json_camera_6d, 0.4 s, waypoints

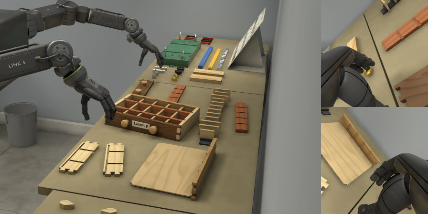R -169 26 1259, -3 93 38, 100 3 1, 44, tips 13 11 105, 17 67 106, 3 67 105, -10 68 102, -23 69 92. L -46 -195 2164, -4 93 37, -99 -7 8, 81, tips 13 9 103, 17 -87 105, 3 -88 105, -11 -89 102, -24 -87 86. Base. Camera 720, 4 -93 -38
{"right": {"position": [-0.169, 0.026, 1.259], "rotation": [0.003, -0.377, 0.926, 1.000, 0.030, 0.009], "gripper": 0.044, "thumb": [0.013, 0.011, 0.105], "index": [0.017, 0.067, 0.106], "middle": [0.003, 0.067, 0.105], "ring": [-0.010, 0.068, 0.102], "little": [-0.023, 0.069, 0.092]}, "left": {"position": [-0.046, -0.195, 2.164], "rotation": [-0.102, 0.369, -0.924, -0.994, -0.071, 0.081], "gripper": 0.081, "thumb": [0.013, 0.009, 0.103], "index": [0.017, -0.087, 0.105], "middle": [0.003, -0.088, 0.105], "ring": [-0.011, -0.089, 0.102], "little": [-0.024, -0.087, 0.086]}, "base": [0.000, 0.000, 0.000]}

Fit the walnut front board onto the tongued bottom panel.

{"right": {"position": [-0.170, 0.026, 1.258], "rotation": [0.003, -0.376, 0.927, 1.000, 0.030, 0.008], "gripper": 0.043, "thumb": [0.013, 0.011, 0.105], "index": [0.017, 0.067, 0.106], "middle": [0.002, 0.067, 0.105], "ring": [-0.010, 0.068, 0.102], "little": [-0.023, 0.069, 0.092]}, "left": {"position": [-0.047, -0.196, 2.163], "rotation": [-0.101, 0.369, -0.924, -0.994, -0.070, 0.081], "gripper": 0.081, "thumb": [0.013, 0.010, 0.103], "index": [0.017, -0.089, 0.104], "middle": [0.003, -0.089, 0.105], "ring": [-0.011, -0.089, 0.102], "little": [-0.024, -0.088, 0.086]}, "base": [-0.066, -0.038, -0.083]}
